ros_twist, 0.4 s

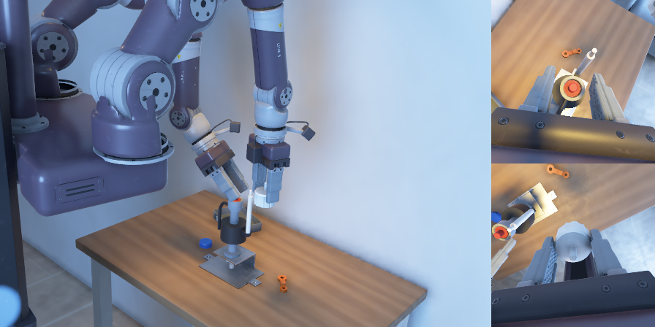R 408 -128 285, 1 0 -100, -14 -99 0, 47. L 437 8 225, 33 -57 -75, -86 -51 0, 48. Base. Camera -338 -982 803, 58 72 -37, 79 -60 6

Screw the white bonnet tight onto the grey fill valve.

right_twist: {linear: {x: 0.007, y: 0.045, z: 0.024}, angular: {x: 0.00, y: 0.00, z: 0.11}}
right_gripper: {position: 0.037}
left_twist: {linear: {x: -0.035, y: 0.070, z: 0.074}, angular: {x: 0.00, y: 0.00, z: 0.10}}
left_gripper: {position: 0.048}
cmd_vel: {linear: {x: 0.000, y: 0.000}, angular: {z: 0.000}}
